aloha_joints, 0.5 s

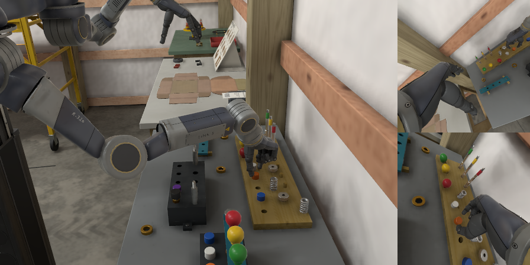R joints -5 50 -31 45 41 -58 -30, 620 44 52, -1 0 -100, 61 79 -1, 18, tips 15 24 124, 15 71 125, 6 43 74, -10 40 66, -22 39 60. L joints 84 82 -50 114 82 -96 24, 403 354 371, 0 0 -100, -100 0 0, 96, tips 15 12 123, 21 -106 124, 4 -106 125, -13 -107 122, -28 -104 102. Torso joints 676. Base. Camera 481 -848 598, -2 90 -43, 100 1 -4
[1.465, 1.432, -0.877, 1.996, 1.429, -1.679, 0.415, 1.00, 0.015, 0.012, 0.123, 0.021, -0.106, 0.124, 0.004, -0.106, 0.125, -0.013, -0.107, 0.122, -0.028, -0.104, 0.102, -0.095, 0.870, -0.544, 0.786, 0.722, -1.011, -0.532, 0.19, 0.015, 0.024, 0.124, 0.015, 0.071, 0.125, 0.006, 0.043, 0.074, -0.010, 0.040, 0.066, -0.022, 0.039, 0.060, 0.676, 0.000, 0.000, 0.000]

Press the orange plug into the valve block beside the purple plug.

[1.465, 1.432, -0.877, 1.996, 1.429, -1.679, 0.415, 1.00, 0.015, 0.012, 0.123, 0.021, -0.106, 0.124, 0.004, -0.106, 0.125, -0.013, -0.107, 0.122, -0.028, -0.104, 0.102, -0.102, 0.856, -0.542, 0.759, 0.729, -0.972, -0.563, 0.08, 0.015, 0.031, 0.124, 0.015, 0.063, 0.125, 0.006, 0.043, 0.074, -0.010, 0.040, 0.065, -0.021, 0.039, 0.060, 0.676, 0.000, 0.000, 0.000]
